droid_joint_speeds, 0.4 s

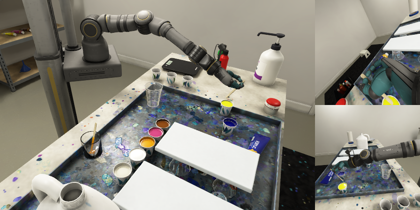R joints 18 77 -60 54 -68 -14 -146, 597 -512 169, 92 -22 -33, -30 -92 -24, 1, tips 15 29 90, 16 47 91, 6 37 53. Torso joints 509. Camera 27 -1128 585, 27 77 -58, 95 -29 5

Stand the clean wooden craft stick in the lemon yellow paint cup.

[0.05, 0.08, 0.05, -0.12, -0.05, 0.06, 0.05, 1.00, 0.000, 0.000, 0.000, 0.000, 0.000, 0.000, 0.000, 0.000, 0.000, 0.000]
